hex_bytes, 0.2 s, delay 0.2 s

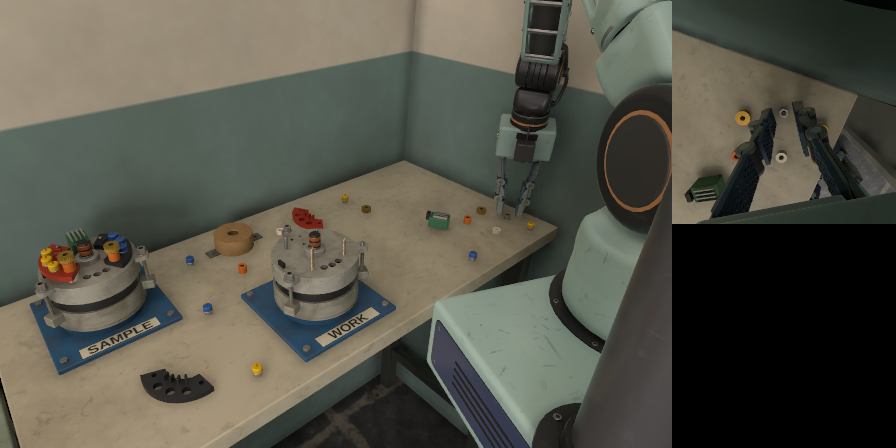R 354 477 868, 5 99 13, 96 -1 -30, 25. Base. Camera 513, 0 52 86, 100 0 0

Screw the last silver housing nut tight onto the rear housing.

7F480480C800800800D1D800800800
